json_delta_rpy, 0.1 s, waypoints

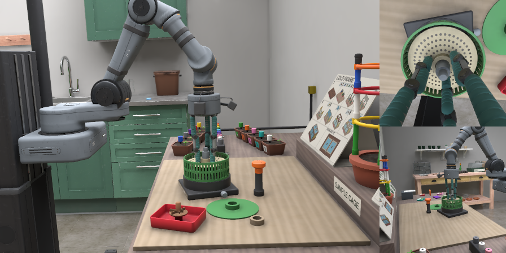R 509 -10 120, 0 0 -100, 74 -68 0, 37. Base. Camera 514 -1223 439, -4 98 -18, 100 4 -4

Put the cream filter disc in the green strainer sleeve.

{"arm": {"position": {"x": 0.0, "y": 0.0, "z": -1.0}, "rotation": {"roll": -0.1, "pitch": 0.2, "yaw": 0.0}, "grip": 0.41}, "base": {"forward": 0.0, "left": 0.1, "turn_left": 0.0}}
